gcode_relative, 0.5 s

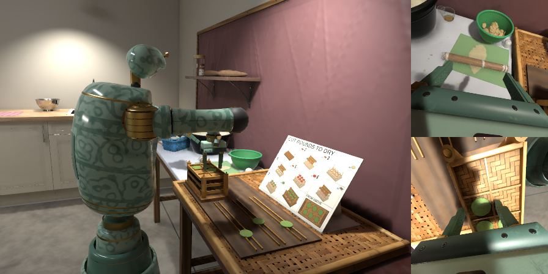R 428 20 158, -1 -1 -100, -100 0 1, 66. L 461 403 203, 77 4 -64, 5 -100 -1, 110. Base. Camera -45 -1102 563, 35 91 -21, 93 -35 3

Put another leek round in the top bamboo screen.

T1 G91 G1 X3.6 Y-17.4 Z26.0
